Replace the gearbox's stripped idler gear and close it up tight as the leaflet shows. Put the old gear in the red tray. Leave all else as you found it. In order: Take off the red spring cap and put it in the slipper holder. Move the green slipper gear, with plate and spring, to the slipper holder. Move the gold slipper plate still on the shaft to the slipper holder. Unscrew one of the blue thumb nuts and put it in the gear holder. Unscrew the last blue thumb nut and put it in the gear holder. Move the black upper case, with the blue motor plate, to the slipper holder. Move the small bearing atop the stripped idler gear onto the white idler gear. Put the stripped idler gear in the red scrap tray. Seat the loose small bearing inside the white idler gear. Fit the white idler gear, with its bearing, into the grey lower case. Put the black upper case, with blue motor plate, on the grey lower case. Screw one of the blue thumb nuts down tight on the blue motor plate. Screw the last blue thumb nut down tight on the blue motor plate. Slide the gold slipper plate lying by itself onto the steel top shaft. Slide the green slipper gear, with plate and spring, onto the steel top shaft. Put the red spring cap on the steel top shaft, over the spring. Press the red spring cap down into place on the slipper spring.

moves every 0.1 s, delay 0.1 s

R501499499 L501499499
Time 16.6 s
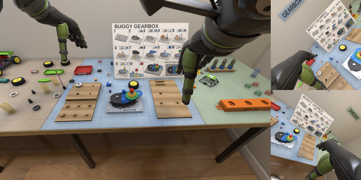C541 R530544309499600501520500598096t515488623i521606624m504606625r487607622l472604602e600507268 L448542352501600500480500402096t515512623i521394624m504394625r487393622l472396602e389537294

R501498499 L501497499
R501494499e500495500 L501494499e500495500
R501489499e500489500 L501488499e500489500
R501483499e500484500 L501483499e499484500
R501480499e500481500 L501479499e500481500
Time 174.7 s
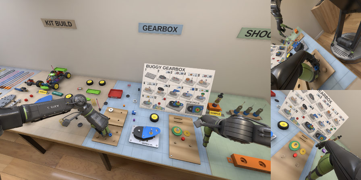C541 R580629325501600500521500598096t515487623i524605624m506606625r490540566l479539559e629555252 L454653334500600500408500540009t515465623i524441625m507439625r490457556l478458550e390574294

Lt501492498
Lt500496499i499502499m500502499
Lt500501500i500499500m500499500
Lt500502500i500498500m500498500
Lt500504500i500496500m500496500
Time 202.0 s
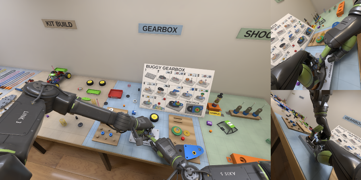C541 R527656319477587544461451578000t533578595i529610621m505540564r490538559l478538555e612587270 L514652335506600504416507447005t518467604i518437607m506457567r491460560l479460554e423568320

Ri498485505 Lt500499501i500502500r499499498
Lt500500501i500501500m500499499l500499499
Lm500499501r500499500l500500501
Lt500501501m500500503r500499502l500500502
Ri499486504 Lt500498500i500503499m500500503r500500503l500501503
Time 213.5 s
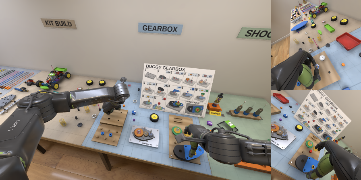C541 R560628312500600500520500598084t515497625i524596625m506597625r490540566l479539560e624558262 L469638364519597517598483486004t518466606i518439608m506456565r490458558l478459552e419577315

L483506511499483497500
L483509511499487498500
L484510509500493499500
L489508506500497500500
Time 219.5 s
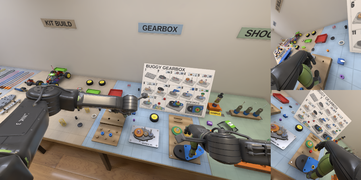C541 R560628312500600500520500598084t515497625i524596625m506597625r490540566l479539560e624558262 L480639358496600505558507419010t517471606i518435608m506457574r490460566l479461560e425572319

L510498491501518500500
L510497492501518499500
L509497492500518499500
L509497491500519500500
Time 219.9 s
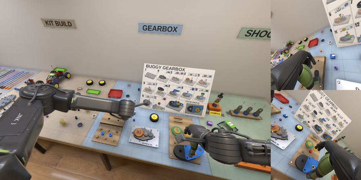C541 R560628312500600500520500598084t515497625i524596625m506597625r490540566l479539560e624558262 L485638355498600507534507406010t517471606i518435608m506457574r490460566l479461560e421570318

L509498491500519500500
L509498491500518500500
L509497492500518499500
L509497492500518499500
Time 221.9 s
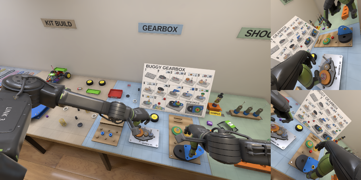C541 R560628312500600500520500598084t515497625i524596625m506597625r490540566l479539560e624558262 L511640336505600504416506446010t517471606i518435608m506457574r490460566l479461560e418561317

L509508491
L504504495500500499500
hold
hold
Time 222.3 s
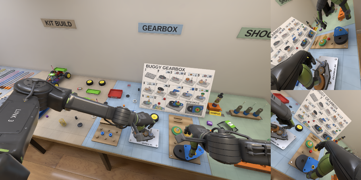C541 R560628312500600500520500598084t515497625i524596625m506597625r490540566l479539560e624558262 L514643334506600503416507447010t517471606i518435608m506457574r490460566l479461560e420564318

hold
hold
L500504499t500498500i499502499
L499510499i500503499r500500499l500500499
L499514499t500497501i500504500r500501500
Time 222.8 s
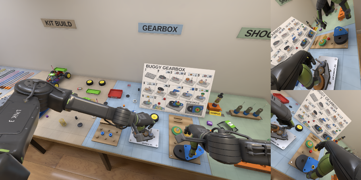C541 R560628312500600500520500598084t515497625i524596625m506597625r490540566l479539560e624558262 L514644334506600503416507447009t517470606i518436608m506457574r490460566l479461560e420565318

L499514500t500499499i500502499r500500499
L500511499t500499500i500502500r500500501
L499508499t500499499i500502499r500499500
Lt500499501i500501501r500500501l500500501
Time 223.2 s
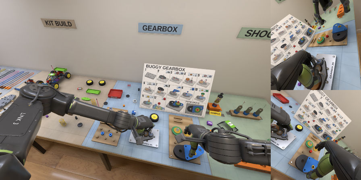C541 R560628312500600500520500598084t515497625i524596625m506597625r490540566l479539560e624558262 L514650334506600503416507447005t517468606i518438607m506457574r490460566l479461559e420570317

Lt500498499i500502499r500500499l500499500
L500499499t500500501i500500501r499500500
L500499499500500501500r499500500
Lr500500501
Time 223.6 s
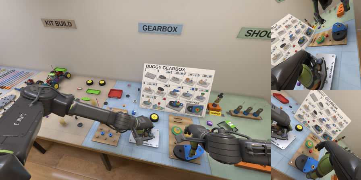C541 R560628312500600500520500598084t515497625i524596625m506597625r490540566l479539560e624558262 L514650334506600503416507446004t517467606i518439608m506457574r490460566l478460559e421570317

Ll500501501
Lt500495500i500506500
hold
Li501506500
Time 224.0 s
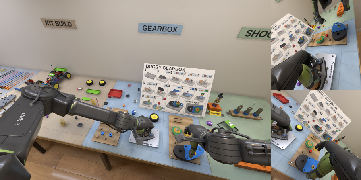C541 R560628312500600500520500598084t515497625i524596625m506597625r490540566l479539560e624558262 L514650334505600503416506446000t517465607i518442609m506457574r490460566l478461560e421570318

Li501506499
Lt500502499i500502499r500500499l501500499
L499500499t501499497i501504497m500500498r500500497l501499498
L499501499i501503497m500500497l501500497
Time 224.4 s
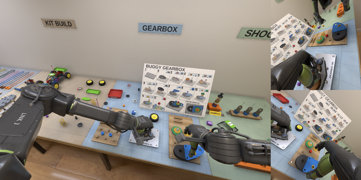C541 R560628312500600500520500598084t515497625i524596625m506597625r490540566l479539560e624558262 L514650334505600503416506447000t517464606i519446608m506457573r490460565l479461559e421570318

Lt501496498i501504498m500500497r500500497l501500497
Lm500500497r500500497
Lm500500497r500500497l500500498
Lt500496499i500505498m500500497r500500497l500500498
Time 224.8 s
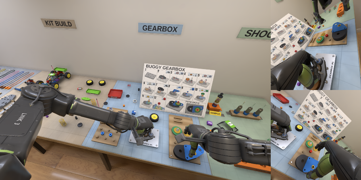C541 R560628312500600500520500598084t515497625i524596625m506597625r490540566l479539560e624558262 L514650334505600503416506447000t518464605i519446608m507456569r490460562l479461556e421570318

hold
Li501505498m500500497r500499497l501499498
hold
Lm500500497r500499498l500499498
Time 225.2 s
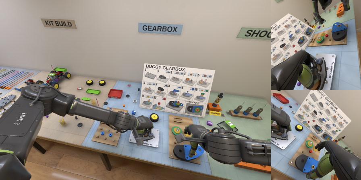C541 R560628312500600500520500598084t515497625i524596625m506597625r490540566l479539560e624558262 L514650334505600503416506447000t517464606i519446608m507456566r490459559l479460553e421570318

hold
hold
Lm500499499r499499499l500499499
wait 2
L499497499m500499499r500499499l500499499
L499494499
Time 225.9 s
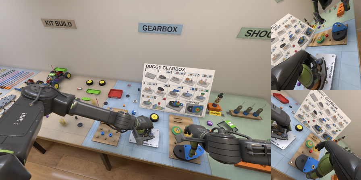C541 R560628312500600500520500598084t515497625i524596625m506597625r490540566l479539560e624558262 L514650334505600503416506447000t517464606i519446608m507455563r490458557l478459551e421570318

L500490499
L500488499
L500487500t501494497r500499500
L499486500
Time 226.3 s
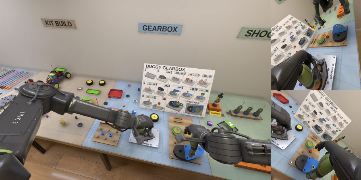C541 R560628312500600500520500598084t515497625i524596625m506597625r490540566l479539560e624558262 L514647334505600503416506447000t517464606i519447608m507455563r490458556l478458551e420567318

L499482500
L498479501
L495479507501497499500
L490481514501493499500
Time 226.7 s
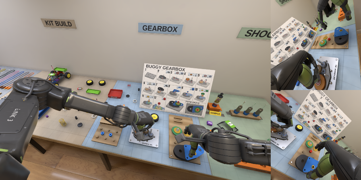C541 R560628312500600500520500598084t515497625i524596625m506597625r490540566l479539560e624558262 L514640334505600504416506446000t517464606i519447608m507455563r490457556l478458551e419563318

L483485524501488500500
L478488532501484500500
L476490536502483499500
L476490538502482499500
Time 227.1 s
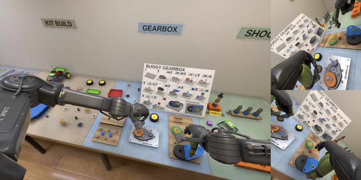C541 R560628312500600500520500598084t515497625i524596625m506597625r490540566l479539560e624558262 L507634344505600506426508434000t517464606i519447608m507455563r490457556l478458551e415560316

L475491538502482499500
L475491539502482499500
L473493540502482499500e498497499
L473494542502483499500
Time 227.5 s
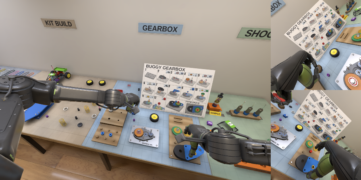C541 R560628312500600500520500598084t515497625i524596625m506597625r490540566l479539560e624558262 L496630361505599510446511416000t517464606i519447608m507455563r490457556l478458551e411559314

L473496542502484500500
L473498542501484500500
L473498542501484499500
L473499542502484499500
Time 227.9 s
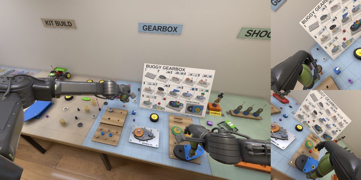C541 R560628312500600500520500598084t515497625i524596625m506597625r490540566l479539560e625558262 L483629382502599513471513405000t517464606i519447608m507455562r490457556l478458551e412559315

L473499542502485500500
L473499542502485500500
L473499542502485500500
L474501539502485500500
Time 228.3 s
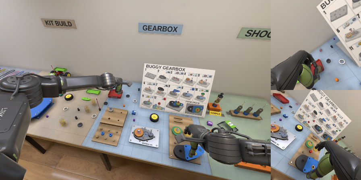C541 R560628312500600500520500598084t515497625i524596625m506597625r490540566l479539560e625558262 L473629398500599515491515402000t517464606i519447608m507455562r490457556l478458551e416560316

L478504534502487499500
L482507528502490499500
L487511519502493500500
L492514511501495501500
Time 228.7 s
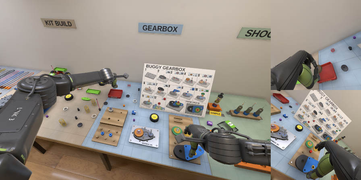C541 R560628311500600500520500598084t515497625i524596625m506597625r490540566l479539560e624558262 L462632414498599517511517402000t517464606i519447608m507455562r490457556l478458551e426565320

L496512505
L499508500
hold
L501500498
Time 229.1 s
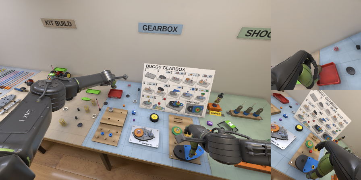C541 R560628311500600500520500598084t515497625i524596625m506597625r490540566l479539560e624558261 L460636417497598517514517403000t517464606i519447608m507455562r490457556l478458551e429568320

hold
hold
hold
L499504499
L499510500
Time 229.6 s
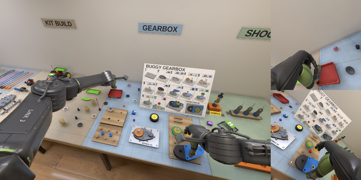C541 R560628311500600500520500598084t515497625i524596625m506597625r490540566l479539560e624558262 L461637417497598517514518403000t517464606i519447608m507455562r490457556l478458551e429568320

L499517500
L499522501
L499524500
L500521499
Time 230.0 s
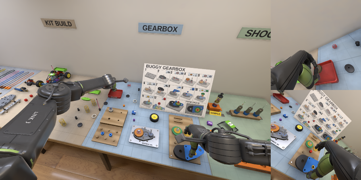C541 R560628311500600500520500598084t515497625i524596625m506597625r490540566l479539560e624558262 L460644417497598517514517403000t517464606i519447608m507455562r490457556l478458551e433572320

L500515498
L499509498
L499503499
Lt502495498i501505497
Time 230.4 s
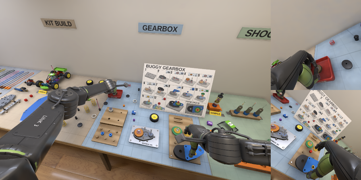C541 R560628311500600500520500598084t515497625i524596625m506597625r490540566l479539560e624558262 L460652417497598517514518403000t517464606i519447608m507455562r490457556l478458551e437578320

hold
hold
hold
hold
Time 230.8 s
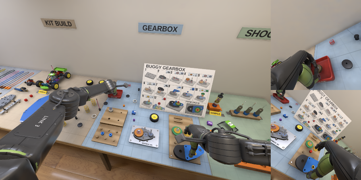C541 R560628311500600500520500598084t515497625i524596625m506597625r490540566l479539560e624558262 L460652418497598517514518403000t519464607i519447608m507455562r490457556l478458551e438578320

L500498497
hold
hold
hold
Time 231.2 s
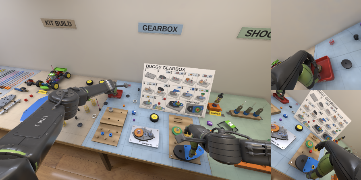C541 R560628311500600500520500598084t515497625i524596625m506597625r490540566l479539560e624558262 L460652417497598517514518403000t519464607i519447608m507455562r490457556l478458551e437578320

hold
L500500499
L500502499
L500503498
L500503498
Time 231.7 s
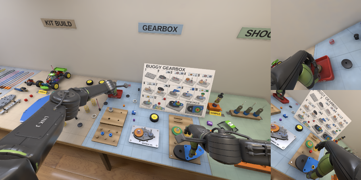C541 R560628311500600500520500598084t515497625i524596625m506597625r490540566l479539560e624558262 L460653417497598517514518403000t519464607i519447608m507455562r490457556l478458551e438578320

L500504498
L500498498
hold
hold
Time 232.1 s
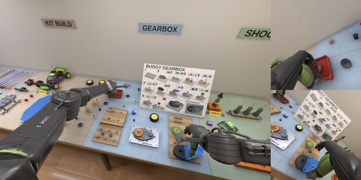C541 R560628312500600500520500598084t515497625i524596625m506597625r490540566l479539560e624558262 L460653418497598517514518403000t519464607i520447608m507455562r490457556l478458551e438579320

hold
hold
hold
Lt500496498i500503498
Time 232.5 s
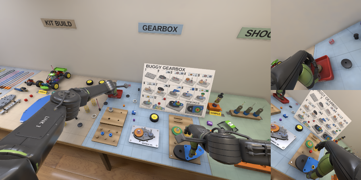C541 R560628311500600500520500598084t515497625i524596625m506597625r490540566l479539560e624558262 L460653417497598517514518403000t519464607i520447608m507455562r490457556l478458551e438579320

Lt500499500i500501500
Lt500501500i500499500
Lt500504500i500496500
Lt500506500i500493500m500500501
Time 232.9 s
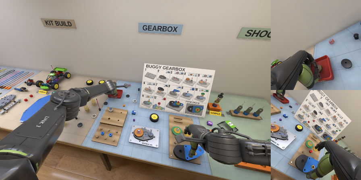C541 R560628311500600500520500598084t515497625i524596625m506597625r490540566l479539560e624558262 L460653417497598517514518403000t519464607i519446608m507455562r490457556l478458551e438578320

Lt499503500i499492500m500501505r500500503l500501501
Lm500501506r500502506l501502505
Lt499501500m500500506r500501504l500502504
Lm500500506r500502505l501502505
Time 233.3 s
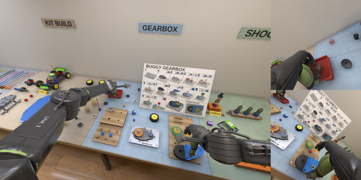C541 R560628311500600500520500598084t515497625i524596625m506597625r490540566l479539560e624558262 L460653418497598517514518403006t518468606i518438608m507456568r490458560l478460554e438578320

Lt499501500m500501505l500501504
Lr500502503l501500504
Lr500500502l500500502
Lm500500501r500500502
hold
Lt499501501i499499500
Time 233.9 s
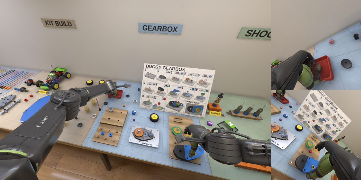C541 R560628312500600500520500598084t515497625i524596625m506597625r490540566l479539560e624558262 L460653417497598517514518403006t517468606i518438608m507457574r490460566l478461559e438578320

L500495498t499505501i499496500
L500490498t499506501
L499480498t501504500
L499470497t501500499
L500467494500497499500
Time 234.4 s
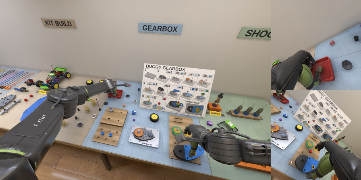C541 R560628311500600500520500598084t515497625i524596625m506597625r490540566l479539560e624558261 L460647417497598517514518403013t517474607i517434608m507456574r490460566l478461559e433573320

L502472487499494499500
L503480478498489499500
L504489471497484499500
L504495467497482498500
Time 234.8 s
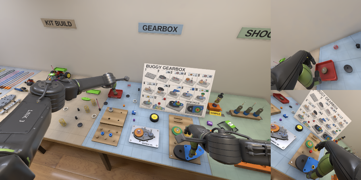C541 R560628311500600500520500598084t515497625i524596625m506597625r490540566l479539560e625558262 L461637412496599516523517404012t517472606i517434608m507456574r490460566l478461559e428567320

L504497466497481498500
L504498466497481499500
L504499466496481499500
L504499465496481498500
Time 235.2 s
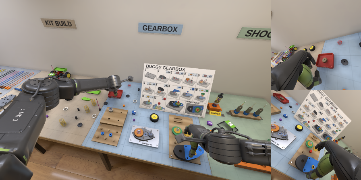C541 R560628312500600500520500598084t515497625i524596625m506597625r490540566l479539560e624558262 L463636398495599512549513414012t517472606i517434608m507456574r490460566l478461559e425565319

L504500464496481498500
L500507465497484499500
L495517465497488499500
L491522470498492499500
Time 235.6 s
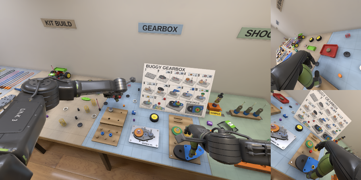C541 R560628312500600500520500598084t515497625i524596625m506597625r490540566l479539560e624558262 L464638382495600507571509430012t517472606i517434608m507456574r490460566l478461559e423567319

L490522478
L491518485
L494511490
L497505494
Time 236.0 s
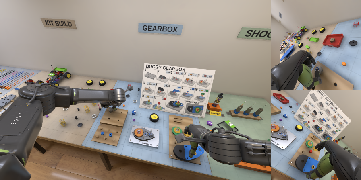C541 R560628312500600500520500598084t515497625i524596625m506597625r490540566l479539560e625558262 L461646374495600505575507434012t517472606i517434608m507456574r490460566l478461559e421570317

hold
hold
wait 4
L500499500
hold
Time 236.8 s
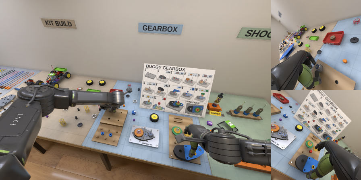C541 R560628312500600500520500598084t515497625i524596625m506597625r490540566l479539560e624558262 L460647373495600505575507434012t517472606i517434608m507456574r490460566l478461559e420570317

hold
L499500500
L498503501
L497507502
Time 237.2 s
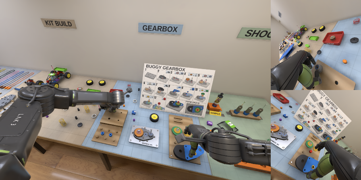C541 R560628312500600500520500598084t515497625i524596625m506597625r490540566l479539560e624558262 L460648373495600505575507434012t517472606i517434608m507456574r490460566l478461559e420571317

L498508501
L498507500
hold
hold
